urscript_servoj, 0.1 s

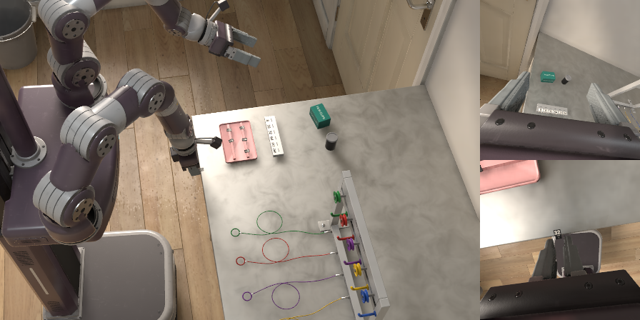R joints -49 43 44 77 -33 11 -104, 336 99 15, 14 1 -99, 10 -100 0, 16. L joints 29 4 53 102 -48 -48 -142, 517 301 279, 89 -14 -44, 0 -95 31, 94. Torso joints 777. Camera 382 -916 1695, 4 52 -85, 100 -7 1
servoj([-0.8636, 0.7566, 0.7691, 1.3506, -0.5677, 0.1907, -1.8231]) # right
rq_move(211) # right
servoj([0.5033, 0.0666, 0.9189, 1.7751, -0.8408, -0.8308, -2.4755]) # left
rq_move(0) # left
set_torso([0.777])

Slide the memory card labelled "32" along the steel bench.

servoj([-0.8612, 0.7660, 0.7722, 1.3404, -0.5713, 0.1866, -1.8189]) # right
rq_move(215) # right
